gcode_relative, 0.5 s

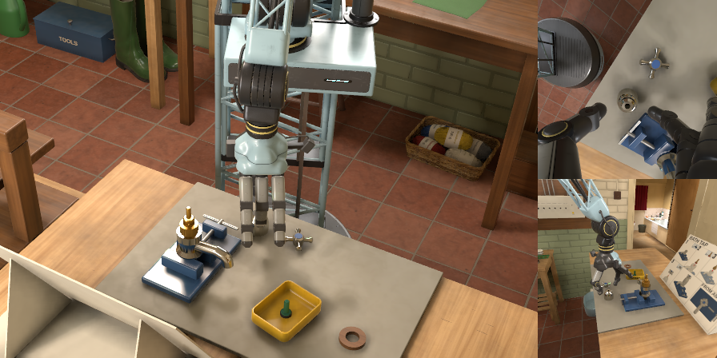R 574 -9 79, 0 0 -100, 99 14 0, 69, tips 0 -47 175, 30 124 157, 0 45 178, -30 125 157. Base. Camera 1825 45 1144, -78 -2 -63, -6 100 4

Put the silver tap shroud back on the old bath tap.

G91 G1 X-0.2 Y-1.3 Z-22.5 A0.0 B0.0 C0.0 S56.4
M100 (thumb) 0.0 8.4 0.0
M100 (middle) 0.0 -8.1 0.1
